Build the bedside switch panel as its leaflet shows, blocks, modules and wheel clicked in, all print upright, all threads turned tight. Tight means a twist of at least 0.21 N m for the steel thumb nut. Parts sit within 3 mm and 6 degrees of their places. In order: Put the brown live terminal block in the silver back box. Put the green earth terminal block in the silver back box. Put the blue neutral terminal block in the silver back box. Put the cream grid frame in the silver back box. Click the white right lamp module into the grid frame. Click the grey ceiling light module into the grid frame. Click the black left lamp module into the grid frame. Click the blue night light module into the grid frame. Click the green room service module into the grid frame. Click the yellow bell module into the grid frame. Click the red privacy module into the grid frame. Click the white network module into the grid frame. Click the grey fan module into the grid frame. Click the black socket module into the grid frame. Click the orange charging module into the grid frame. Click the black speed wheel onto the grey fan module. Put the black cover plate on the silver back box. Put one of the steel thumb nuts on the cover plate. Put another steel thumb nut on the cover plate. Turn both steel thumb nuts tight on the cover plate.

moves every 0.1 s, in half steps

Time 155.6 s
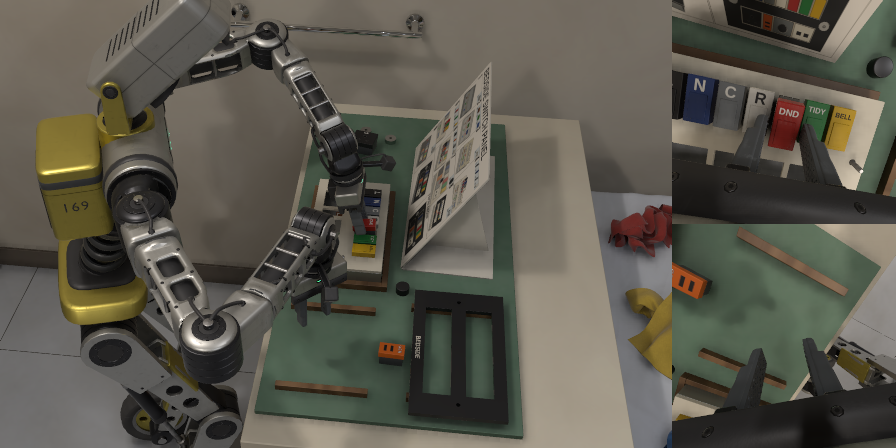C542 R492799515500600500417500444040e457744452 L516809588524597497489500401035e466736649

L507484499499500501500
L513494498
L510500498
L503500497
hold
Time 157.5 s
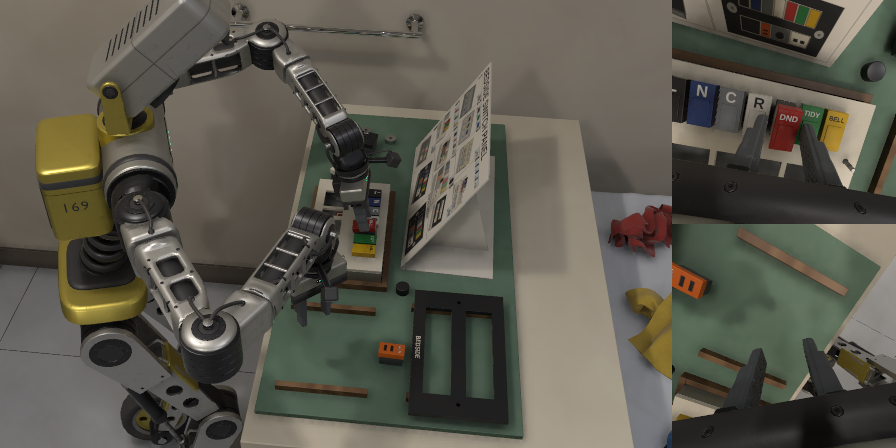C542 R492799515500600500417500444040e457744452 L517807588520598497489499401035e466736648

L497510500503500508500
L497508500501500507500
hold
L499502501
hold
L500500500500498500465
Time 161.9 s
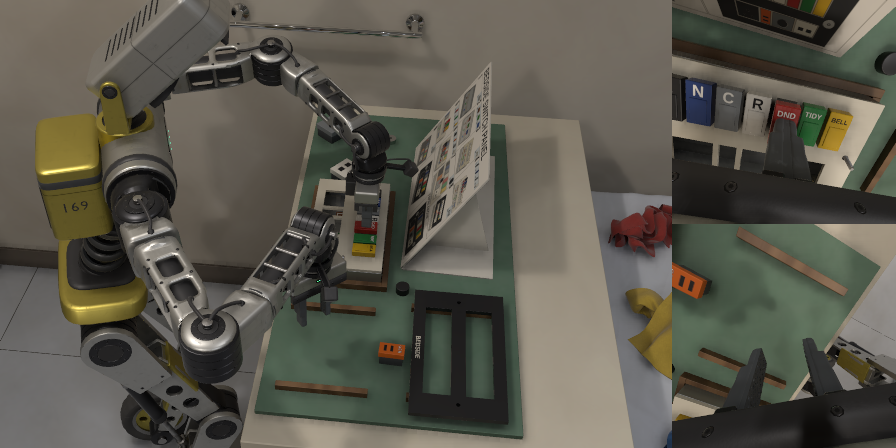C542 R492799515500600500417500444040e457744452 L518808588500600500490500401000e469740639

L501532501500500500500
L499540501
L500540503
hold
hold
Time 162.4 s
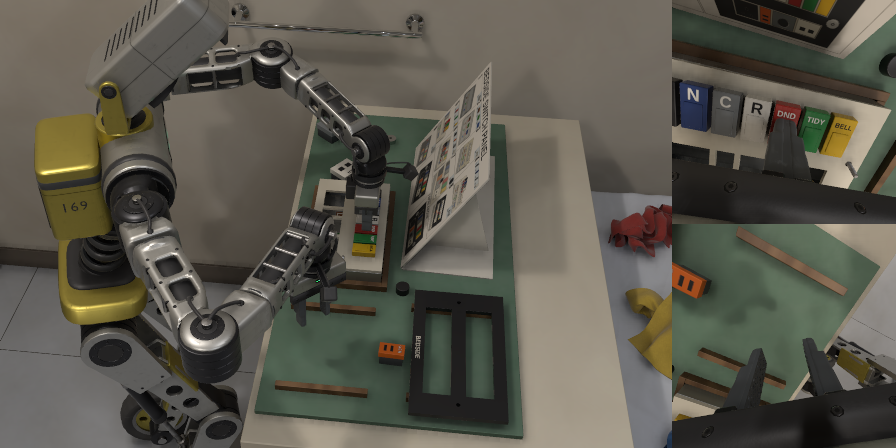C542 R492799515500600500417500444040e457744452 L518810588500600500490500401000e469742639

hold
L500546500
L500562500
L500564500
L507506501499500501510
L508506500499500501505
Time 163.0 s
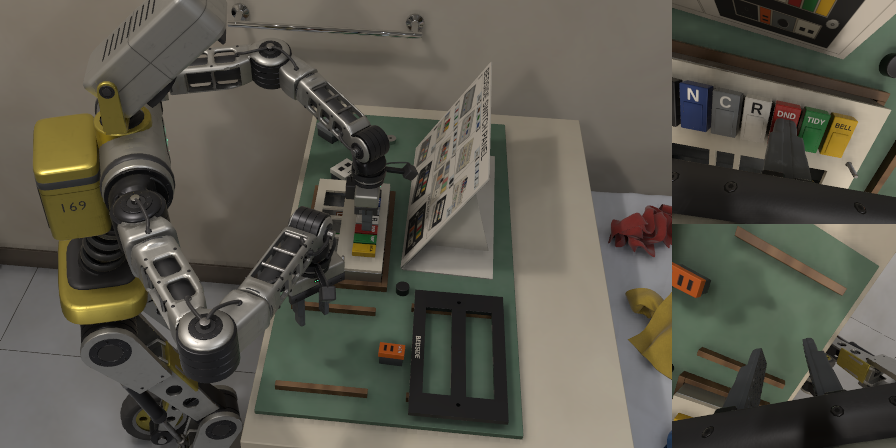C542 R492799515500600500417500444040e457744452 L519810588500600499490499401007e469742638

L506510500
hold
hold
hold
hold
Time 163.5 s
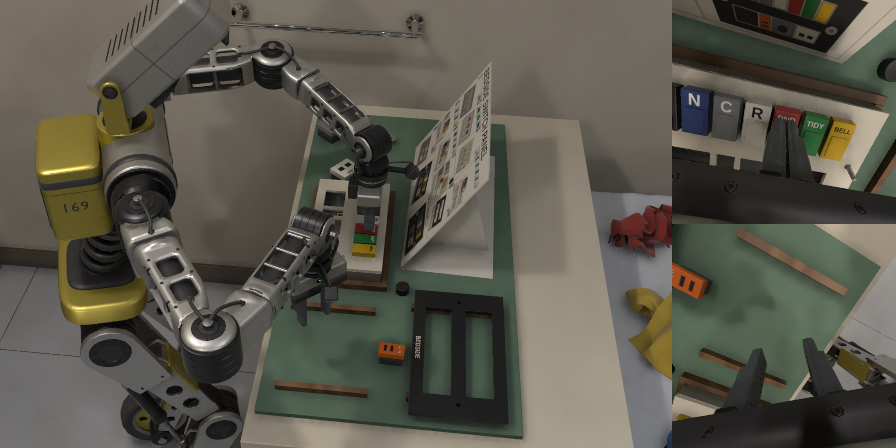C542 R492798515500600500417500444040e457744452 L520810588501600499490499401000e469742638

L494504497501500501500
L491502494
L494500494500500503500
hold
L499500499
hold
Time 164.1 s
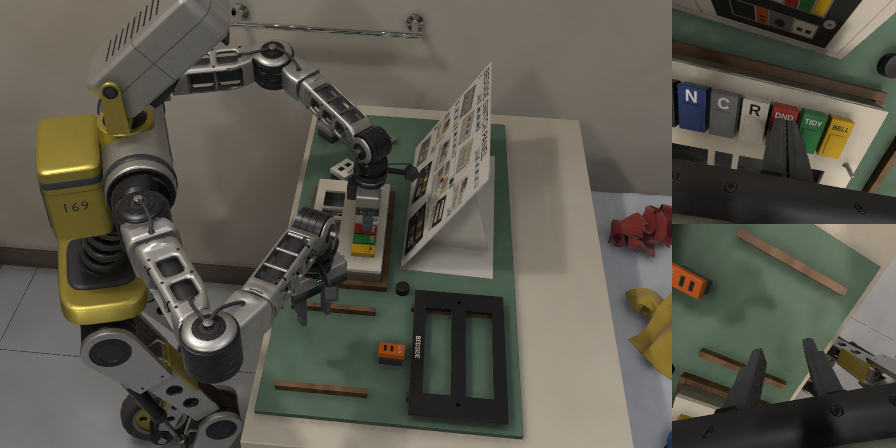C542 R492799515500600500417500444040e457744452 L518810587499600500490500401000e469742638

hold
L500490500
L500482500
L500478500
L500480500
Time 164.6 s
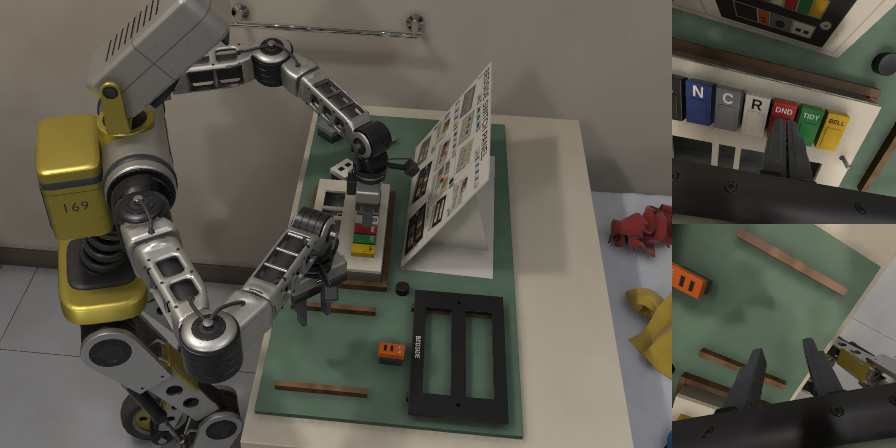C542 R492799515500600500417500444040e457744452 L518807587499600500490500401000e469740638

L500486500
hold
hold
hold
L499480510
L496460527500494500500
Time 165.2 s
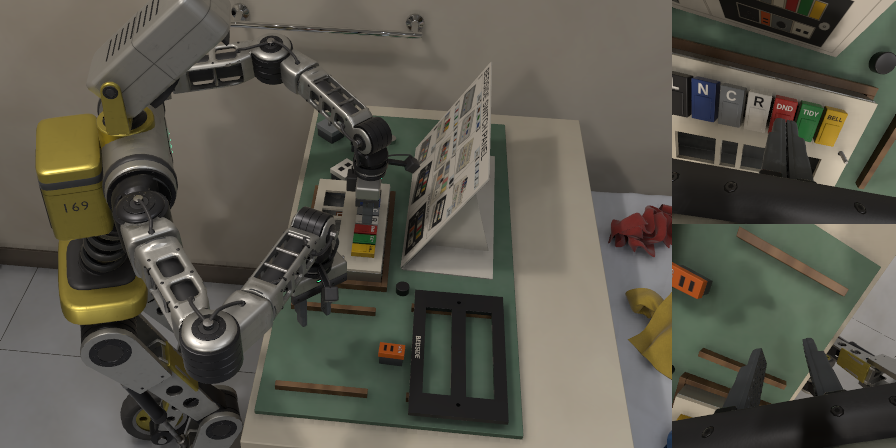C542 R492799515500600500417500444040e457744452 L518804588499600500490499400000e469738639

L491466564500480500500
L484482599500466500540
L480494618500454500540
L480498620500444500540
L480502620501438501523
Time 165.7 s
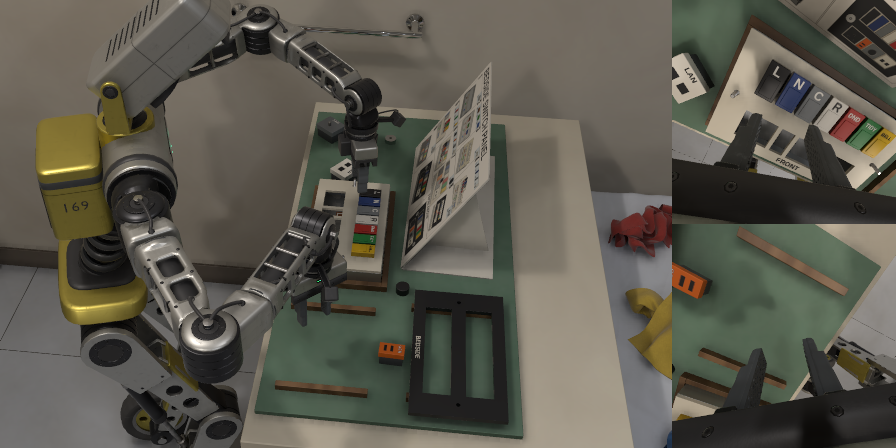C542 R492799515500600500417500444040e457744452 L514798614500600499526499403046e460733661

L480506620501438501500
L480518618501444499500
L483528609501452499500e453504557
L487542579501466501500
L493548547501480501500
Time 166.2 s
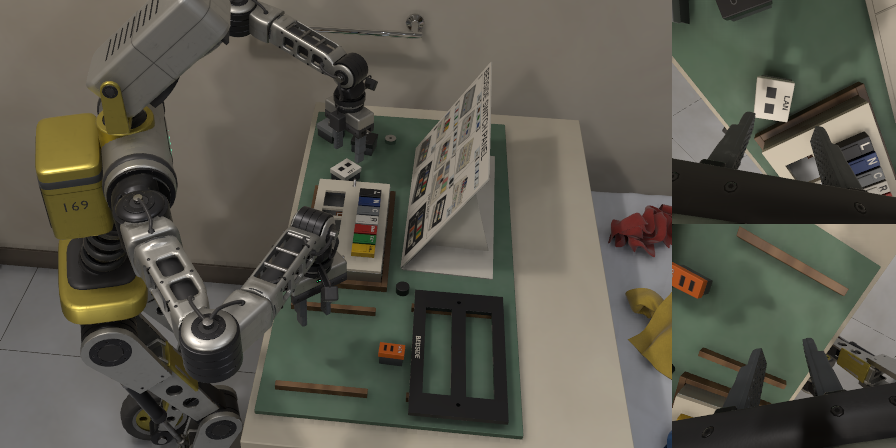C542 R492798515500600500417500444040e457744452 L509803642501600500566499425060e447735678

L496538521500492500500
L499522504500498500500
L500510500
hold
hold
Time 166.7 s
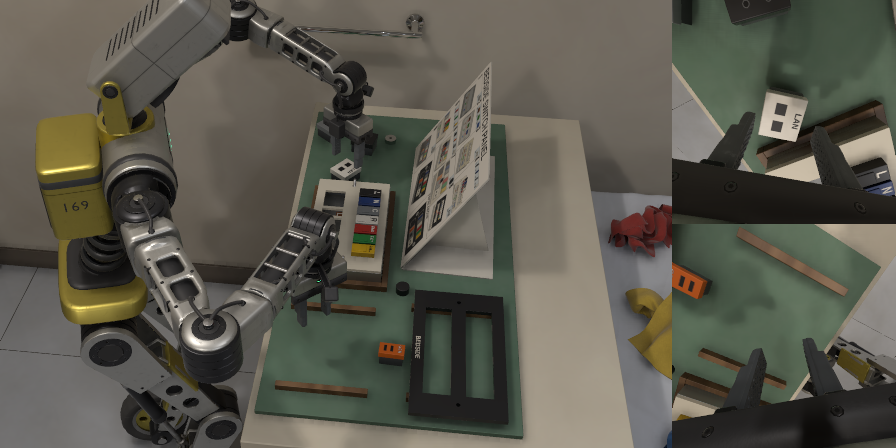C542 R492799515500600500417500444040e457744452 L508810646500600500571500429060e446738679

hold
L499518499
L496536499
L497538500500498500500
L499528501
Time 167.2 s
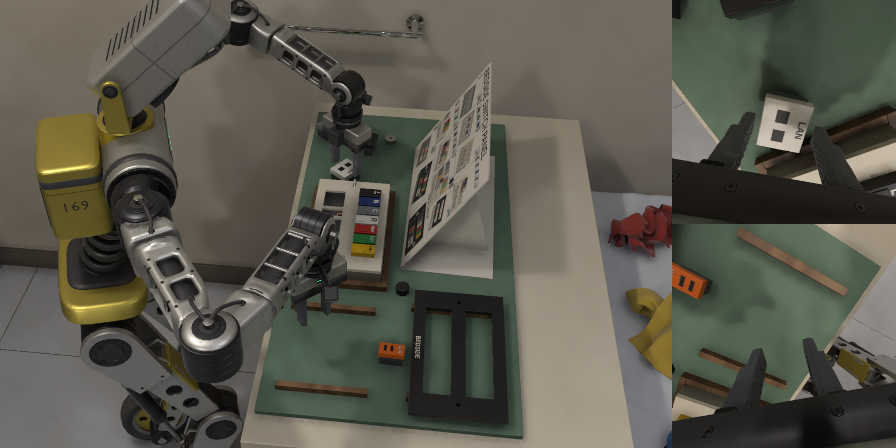C542 R492799515500600500417500444040e457744452 L508817646500600500571500430060e447740679

L500516500
hold
hold
L500500500500500500460
L500500500500500500460
L500500500500500500460
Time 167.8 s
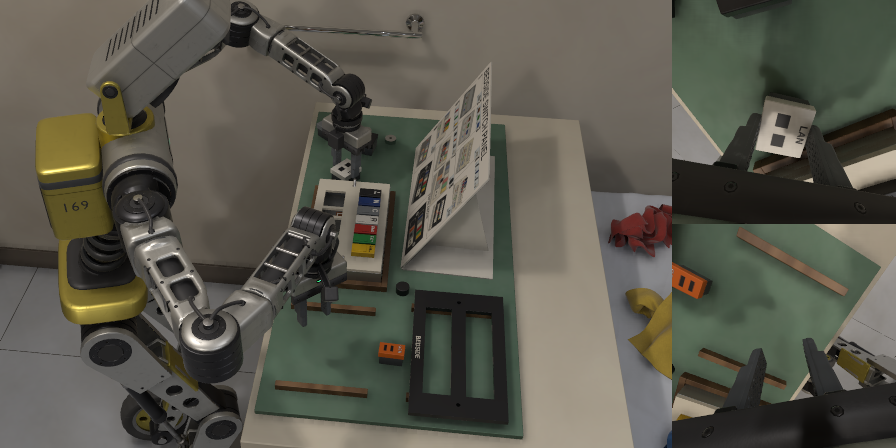C542 R492799515500600500417500444040e457744452 L508818646500600500571500430047e447741679

L500500500500500500490
L500500500500500500490
L500500500500500500490
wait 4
L500472500
L499440496
L495420470500492500500
L489416442500482500500
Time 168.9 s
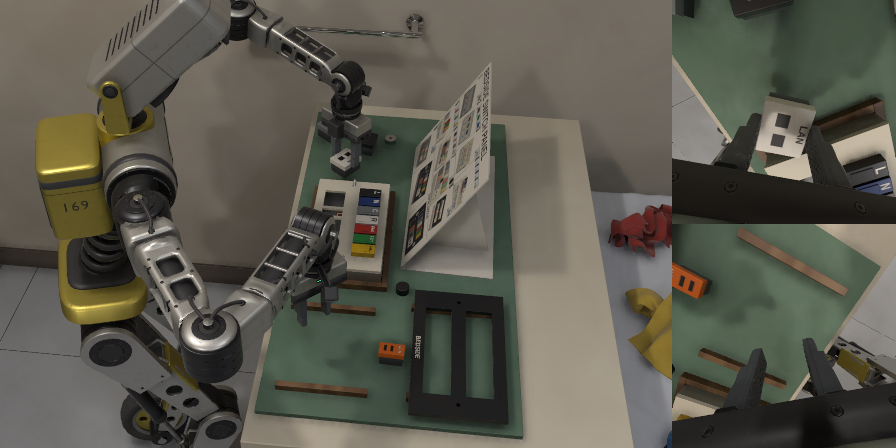C542 R492799515500600500417500444040e457744452 L507807644500600500573500432047e446736679

L486434414500474500500
L482460393499468501500e533470457
L479482381499462501500e540472444
L479494379500460500500e543480436
L480500380500460500500
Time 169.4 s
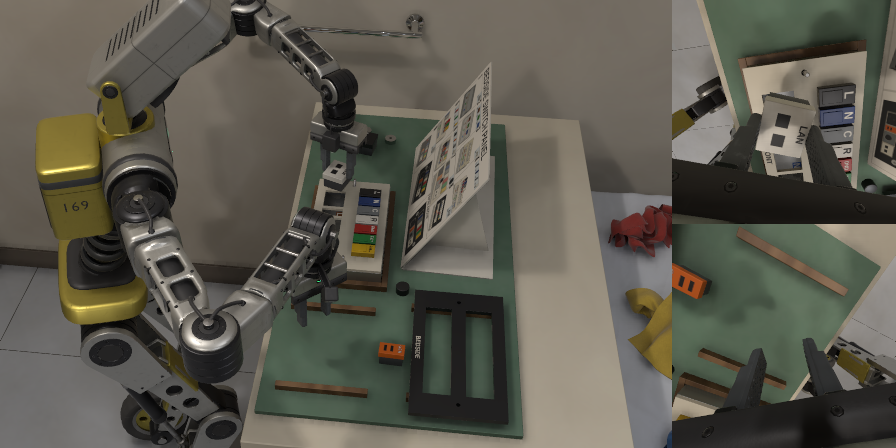C542 R492799515500600500417500444040e457744452 L502797615500600501591500458047e455728667

L482500379499460499500
L480502380499464499500
L480506386499470501500
L485514407499480501500
L488520432500488500500
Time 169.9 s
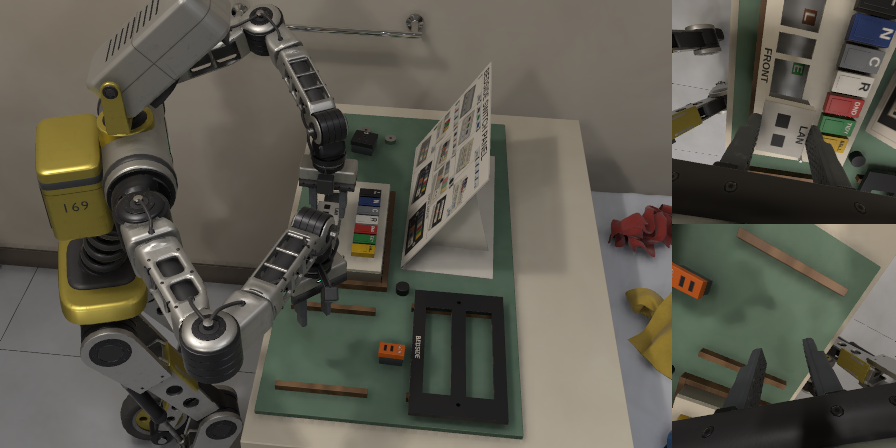C542 R492799515500600500417500444040e457744452 L498799583500600500599500486047e465727646

L494520466
L498516490
hold
hold
L501500501
hold
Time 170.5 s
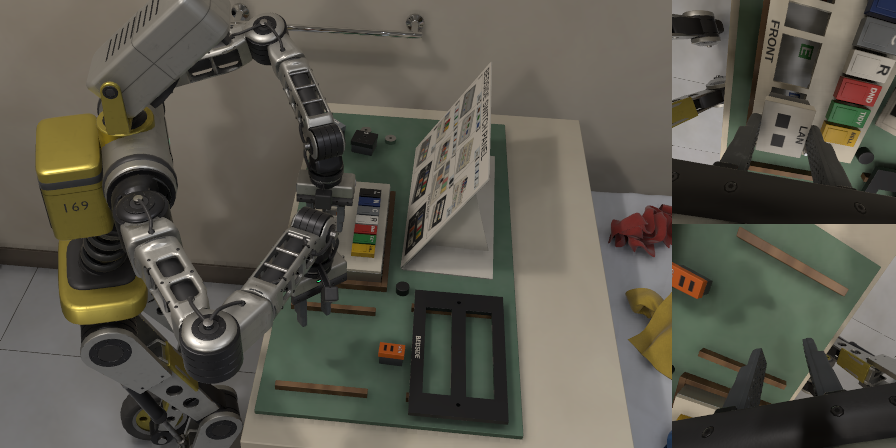C542 R492799515500600500417500444040e457744452 L497802579500600500599500489047e467729642

hold
hold
L500508500500498500500
L500518500
L500520500
L500516500
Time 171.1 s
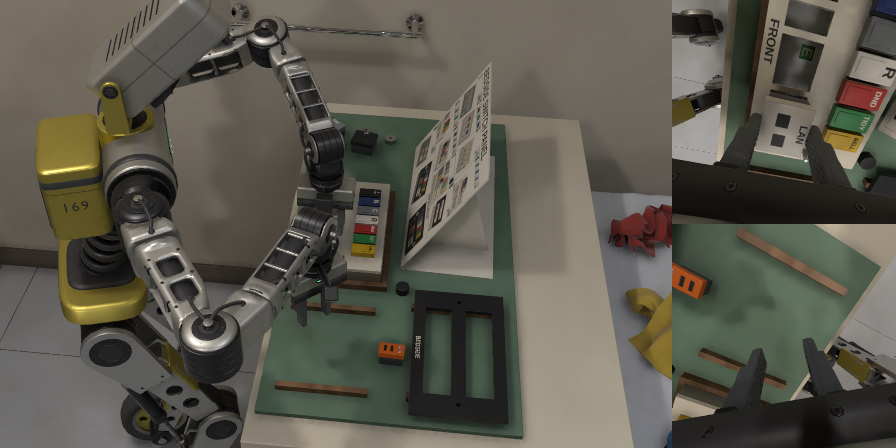C542 R492799515500600500417500444040e457744452 L497805579500600500599500490047e467731641

L500512500
L500512500
L500510500
L500508500
hold
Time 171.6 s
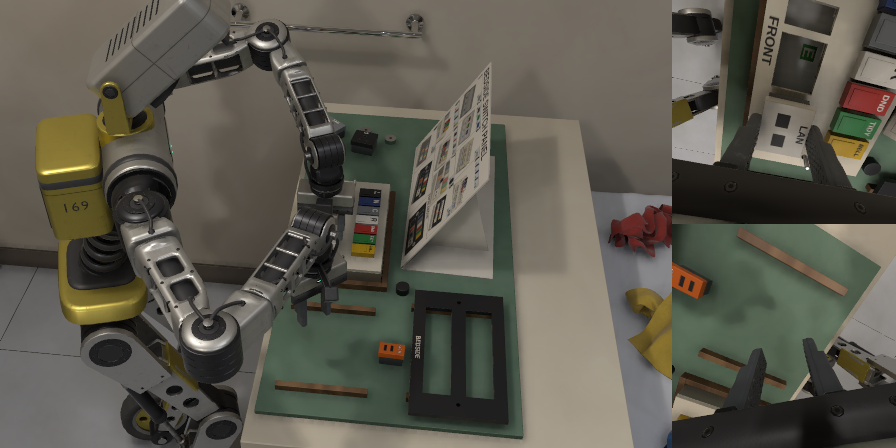C542 R492799515500600500417500444040e457744452 L497808579500600500599500490047e467732641

L500502500
hold
hold
L500512500
L500524500
L500528500
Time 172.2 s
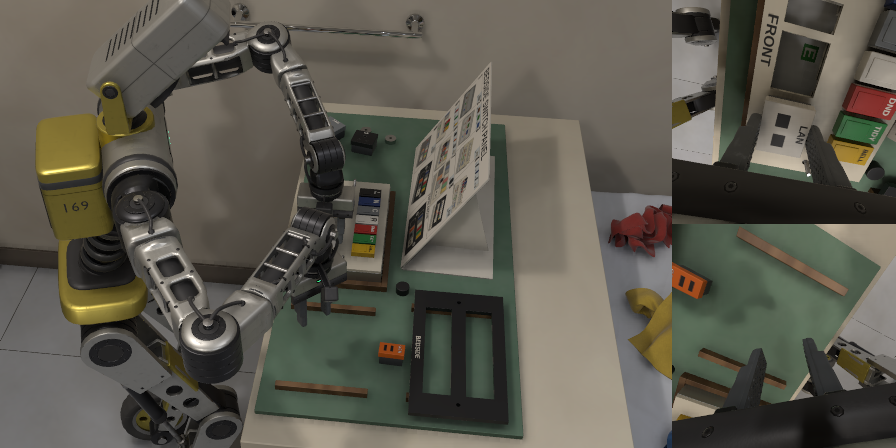C542 R492799515500600500417500444040e457744452 L497811579500600500599500490047e468734641

L500528500
L500528500
L500536500
L500538500
hold
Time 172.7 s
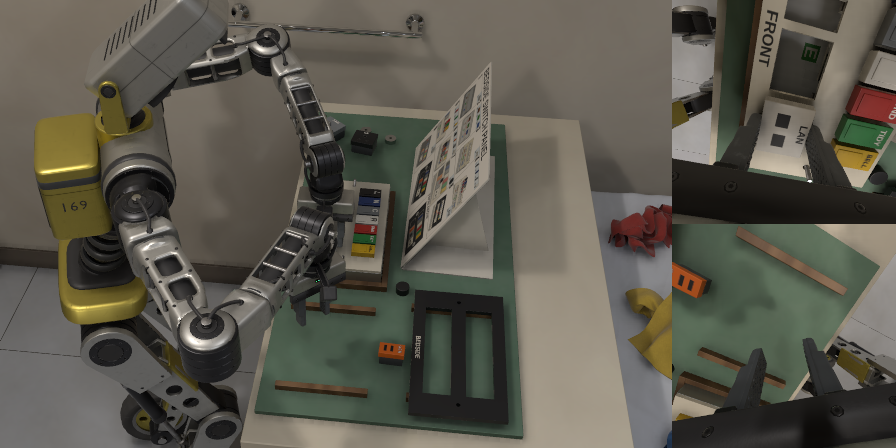C542 R492798515500600500417500444040e457744452 L497813579500600500599500490047e468735640

L500524500
L500512500
L500504500
L500498500
L500496500
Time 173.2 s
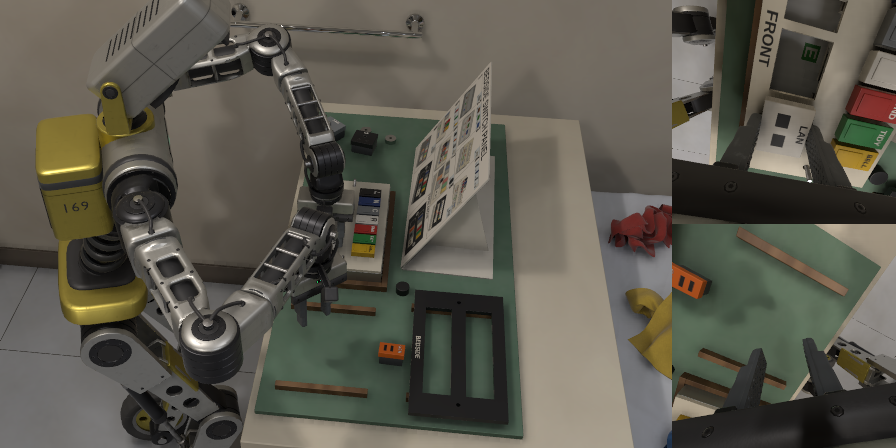C542 R492799515500600500417500444040e457744452 L497813579500600500599500490047e468735641

hold
hold
hold
L500500500
L500502500499500499510
hold
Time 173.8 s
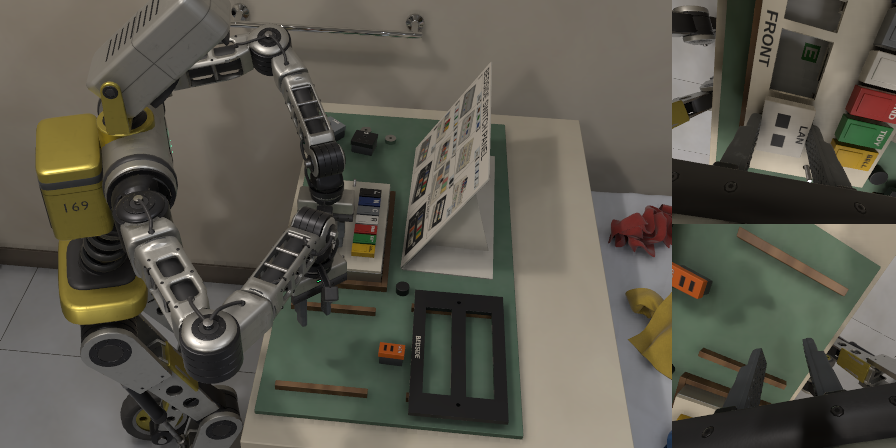C542 R492799515500600500417500444040e457744452 L497813579500600500599500490049e468735641

hold
hold
hold
hold
L500478506
L499456518500498500503
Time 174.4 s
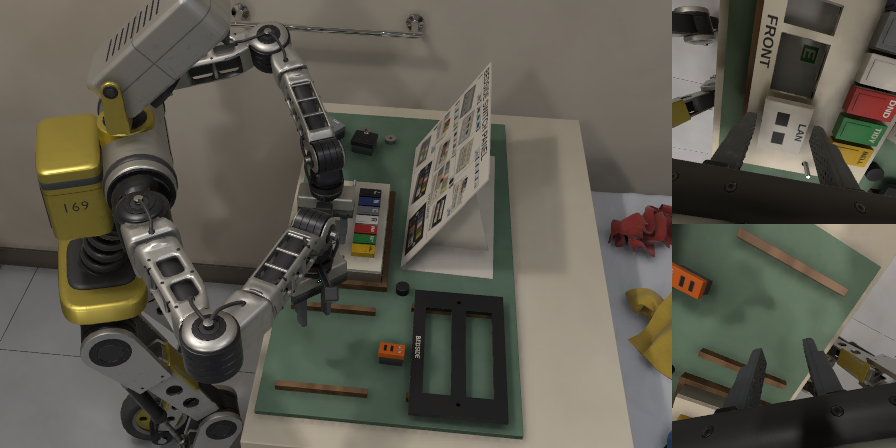C542 R492799515500600500417500444040e457744452 L497811579500600500599500490057e468734642

L501458554500492500500
L503474592501486501500
L504488613501482501500
L503494617500478500500
L501498616500472500500
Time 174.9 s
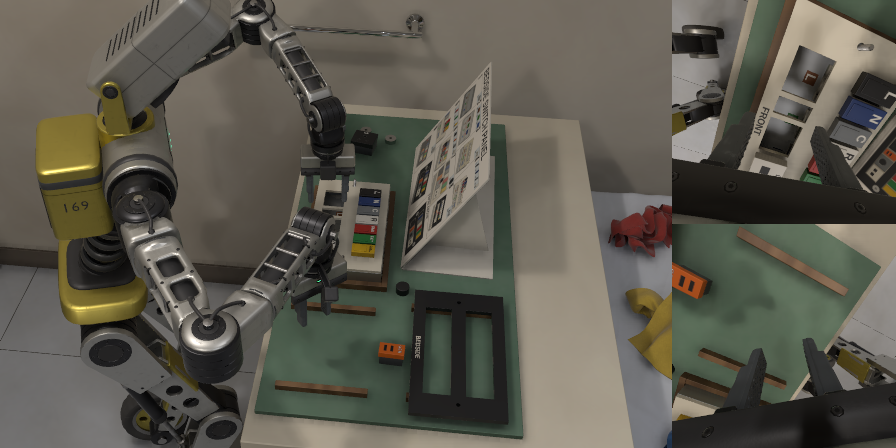C542 R492799515500600500417500444040e457744452 L497804604500600500600500504060e459729662

L503500617500470500500e450494574
L504500616500468500500
L501500616501466501500
L503502617501466501500
L504500616500466500500
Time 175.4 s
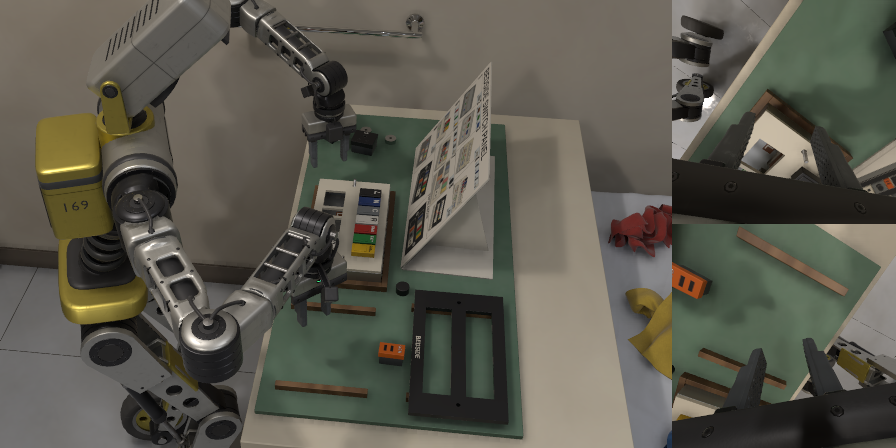C542 R492799515500600500417500444040e457744452 L498804639500600500593500538060e444729680

L503500617500466500500
L503500617501468501500
L504502616501470501500
L504502616501472499500e464506523
L503506615501476499500e472506517
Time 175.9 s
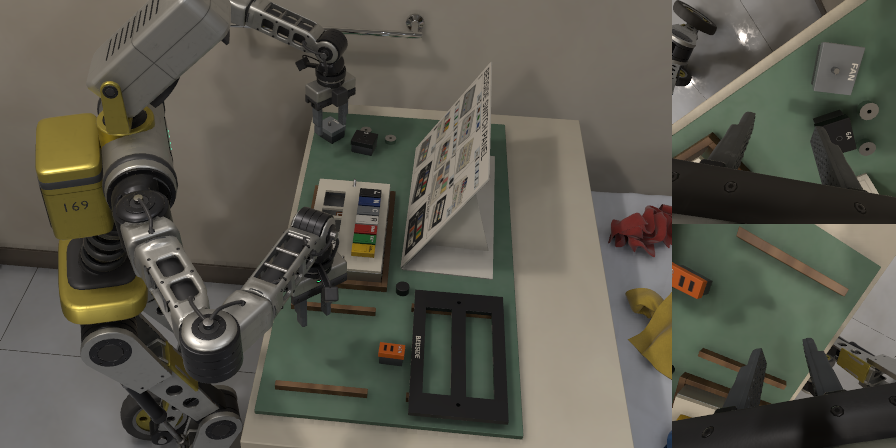C542 R492799515500600500417500444040e457744452 L498804672500600500578500563060e431732690

L503510609500482500500e483510512
L502518586500488500500
L501524559501492499500
L500524531503496500500
L502518510
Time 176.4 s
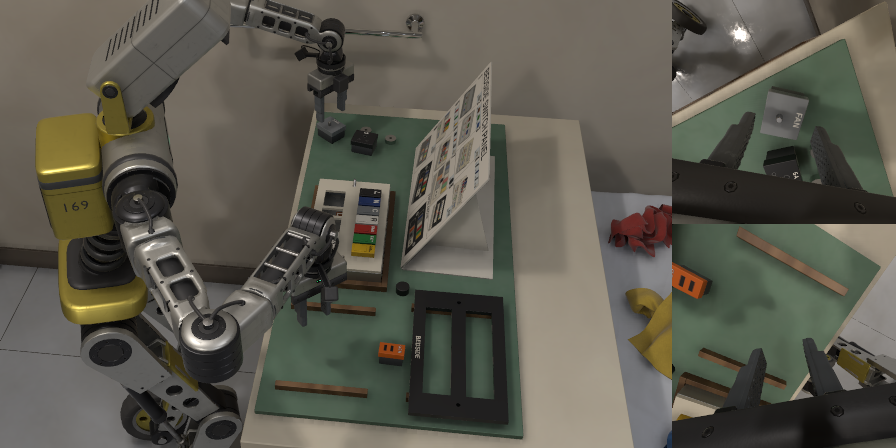C542 R492799515500600500417500444040e457744452 L498810690500600500572500570060e429736692

L501508499500500500500
hold
hold
hold
hold
L501520499
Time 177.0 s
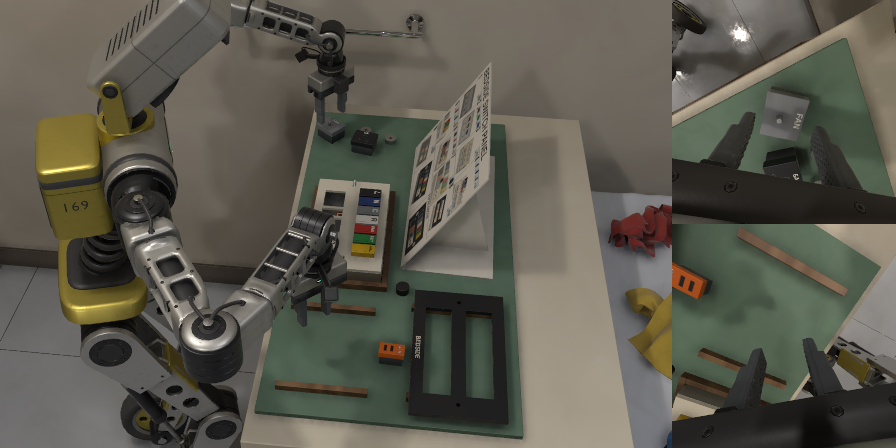C542 R492799515500600500417500444040e457744452 L499810689500600500572500570060e429736692

L501538499
L501538499
L500528500
L500516500
hold
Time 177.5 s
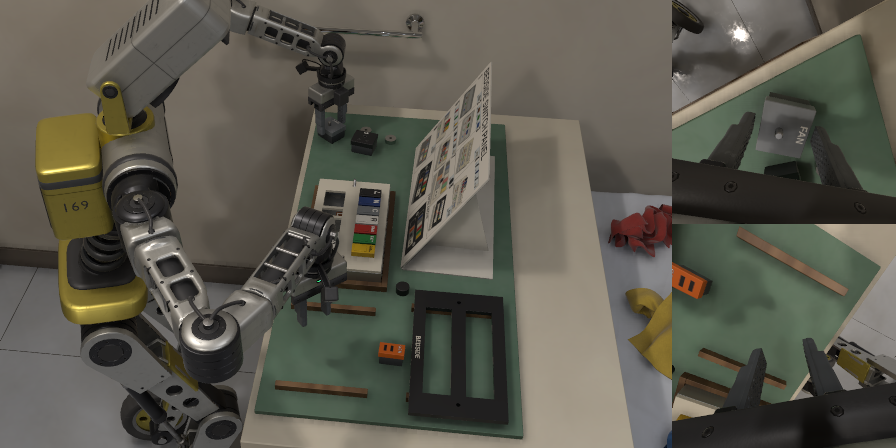C542 R492799515500600500417500444040e457744452 L499818689500600500572500570060e431739691

hold
L500498500500500500460
L500498500500500500460
L500500500500500500460
L500500500500500500490
L500500500500500500490
L500500500500500500490
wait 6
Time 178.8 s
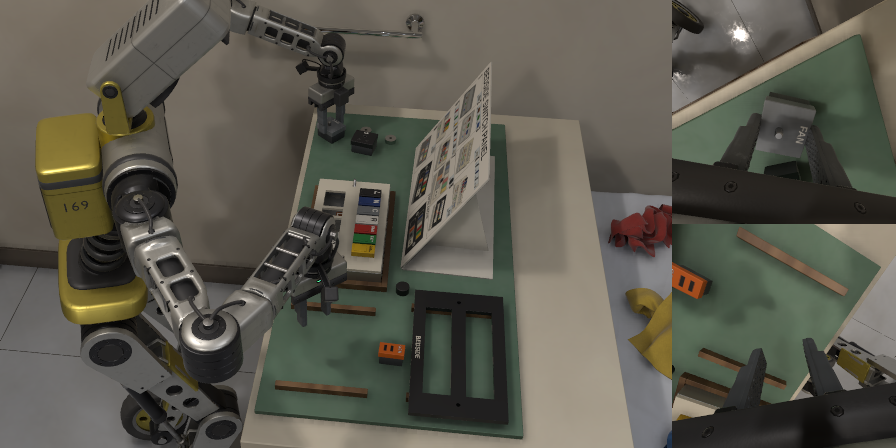C542 R492799515500600500417500444040e457744452 L499818689500600500572500570047e431739691

L500472500
L500442494
L500420472500506500500
L499416443500516500500
L499434412500522500500
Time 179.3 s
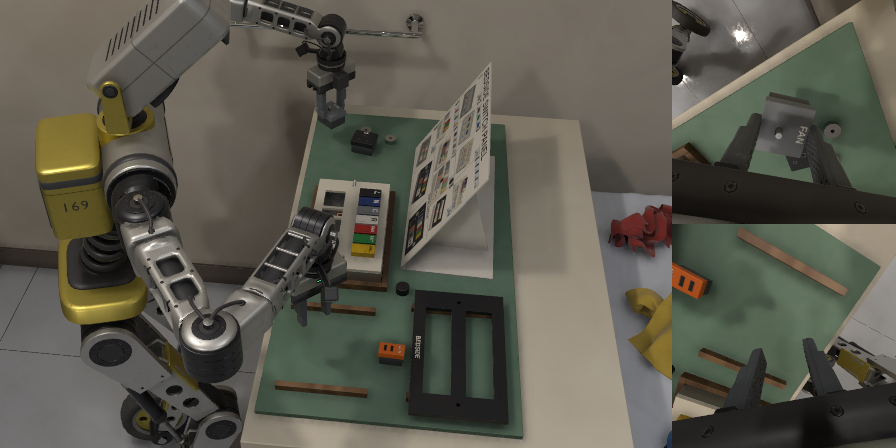C542 R492799515500600500417500444040e457744452 L499803683501600500576500565047e428733691

L499460390501528501500e520470483
L500482380501532501500e531476477
L499494378499536501500e538482473
L497500377497538500500
L499500376497538500500
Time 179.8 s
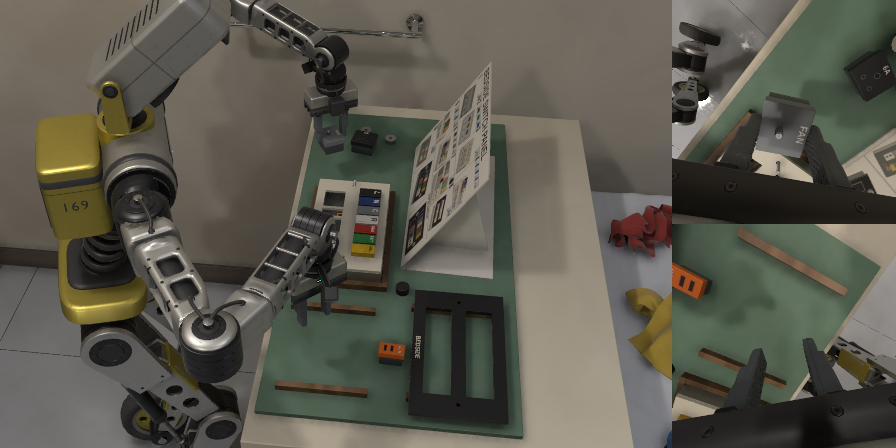C542 R492799515500600500417500444040e457744452 L499797647500600500594500535047e437727685

L500500377499540501500
L499500378500540500500
L499500378500536500500
L500500377499532499500
L499504378499528499500
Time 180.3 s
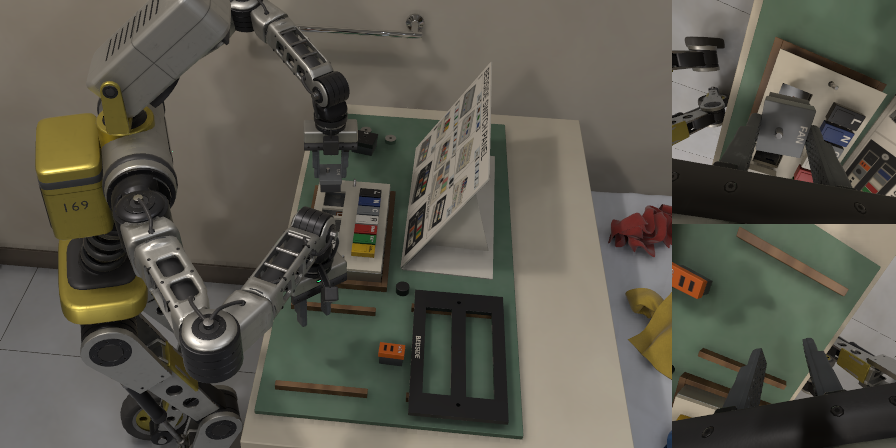C542 R492799515500600500417500444040e457744452 L499797612500600500600500501047e453726669

L499508384500524500500
L499514407500518500500e537502433
L501518434499510499500
L501518467497504500500
L500516492
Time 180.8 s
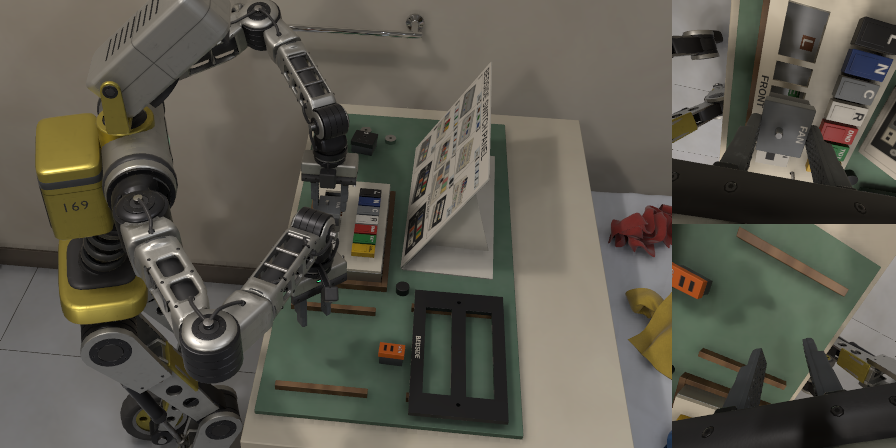C542 R492799515500600500417500444040e457744452 L499801594500600500599500489047e463728653

L500508500500500500500
hold
hold
hold
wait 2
L500508503
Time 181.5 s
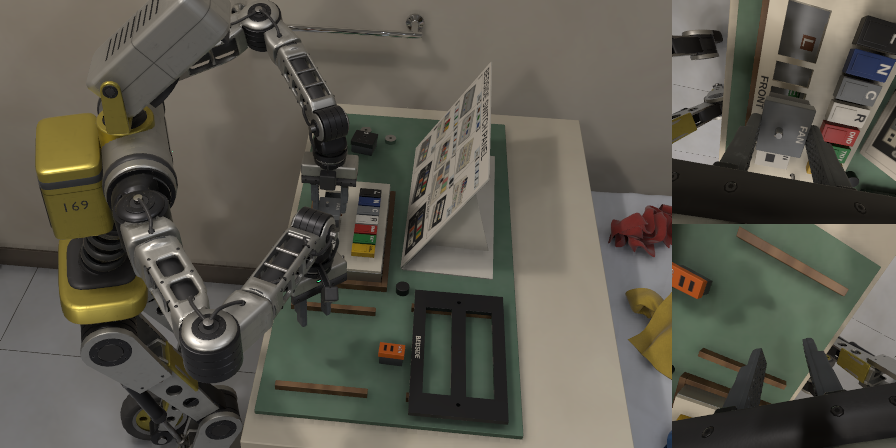C542 R492799515500600500417500444040e457744452 L499802594500600500599500489047e463728653

L500518503
L500520500
L500516500
L500514500
L500512500
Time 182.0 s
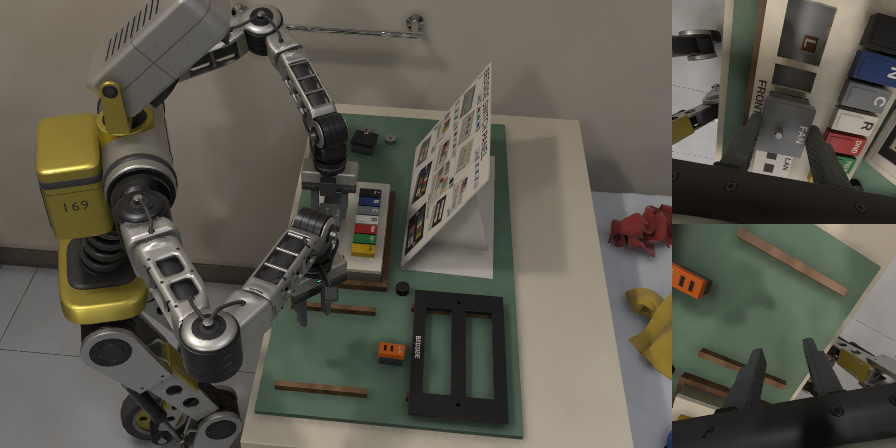C542 R492799515500600500417500444040e457744452 L499807594500600500599500489047e463731653

L500510500
L500508500
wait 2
L500500500
hold
L500502500
L500512500
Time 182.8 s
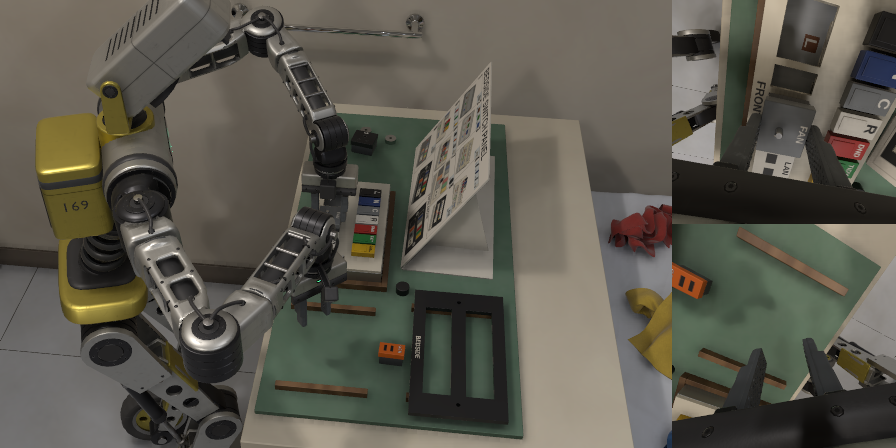C542 R492799515500600500417500444040e457744452 L499809594500600500599500489047e464732653

L500524500
L500528500
L500528500
L500528500
L499536501
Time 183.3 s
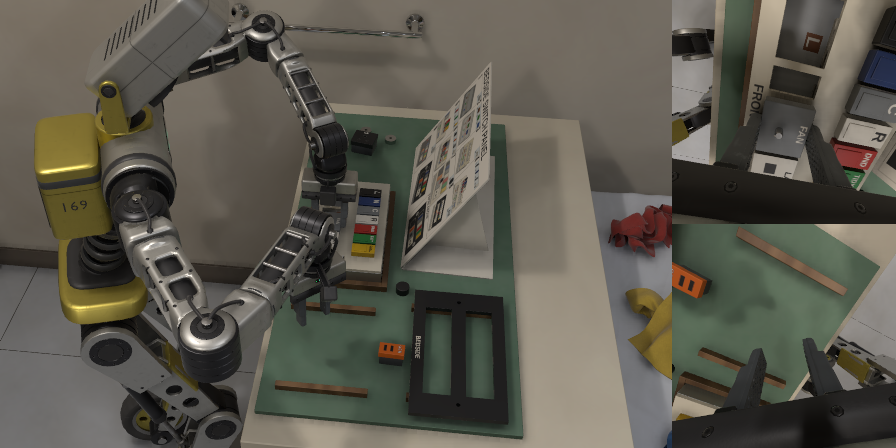C542 R492798515500600500417500444040e457743452 L499813594501600500599499489047e464734652

L499538501
L500534500
L500524500
L500512500
L500504500
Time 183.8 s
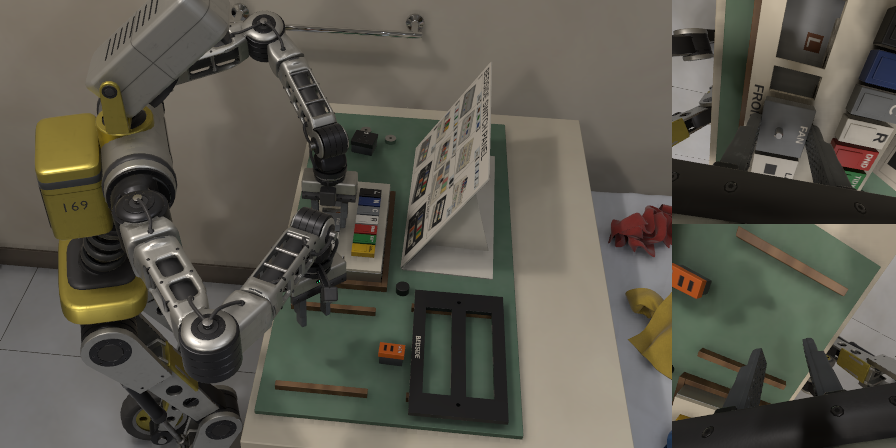C542 R492799515500600500417500444040e457744452 L499813594500600500599500489047e464734652

L500496500
hold
L500496500
L500496500
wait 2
L500500500
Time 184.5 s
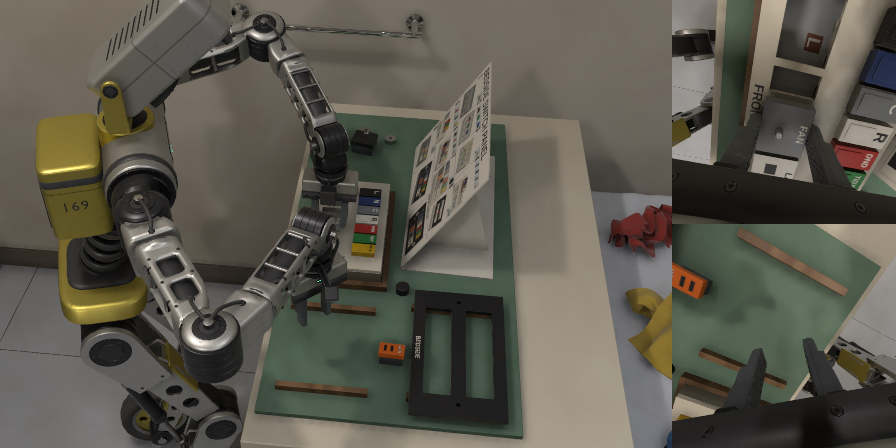C542 R492799515500600500417500444040e457744452 L499813594500600500599500489047e464734653

L500502500500500500510
hold
hold
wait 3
L501478507
L504456518500502500511
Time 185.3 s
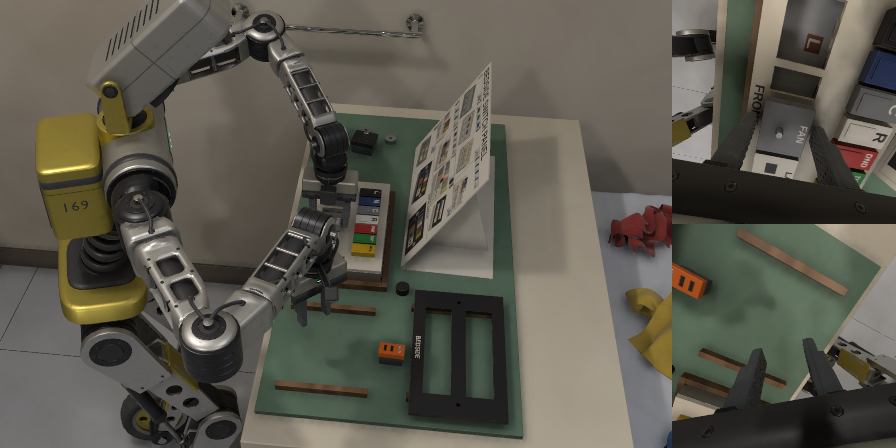C542 R492799515500600500417500444040e457744452 L499812594499600500599501489057e464733653

L515458554
L524474590500504500500
L528486609500508500500
L530494613500510500500
L528498614500510500500
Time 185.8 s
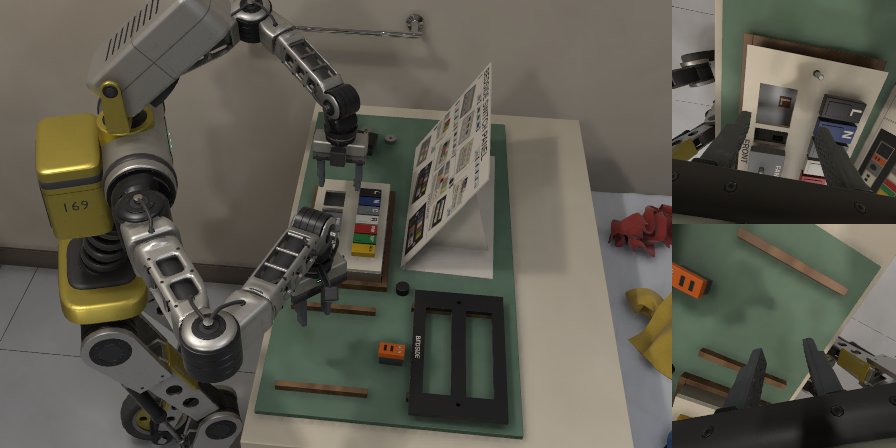C542 R492799515500600500417500444040e457744452 L505804618500600500599500484068e456731668

L530500616501510499500e468506544
L531500614501510499500e471504536
L530500613500510500500e478510529
L528502614500510500500e478510526
L530504613501510499500
